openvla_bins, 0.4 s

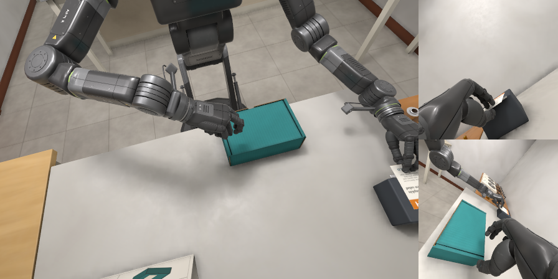R 38 -27 589, 29 46 84, 96 -12 -27, 55, tips 15 12 125, 24 82 125, 7 82 125, -10 41 67, -21 39 60. L 521 70 563, 15 98 10, 4 -11 99, 6, tips 15 -36 125, 24 -56 127, 6 -57 126, -10 -40 66, -22 -39 59. Base. Camera 1467, -12 -47 -87

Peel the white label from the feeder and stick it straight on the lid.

128 128 128 128 128 128 145 128 128 128 128 128 128 128 128 128 128 128 128 128 128 128 128 128 128 128 128 128 0 128 126 128 128 129 128 128 129 128 128 128 128 128 128 128 128 128 128
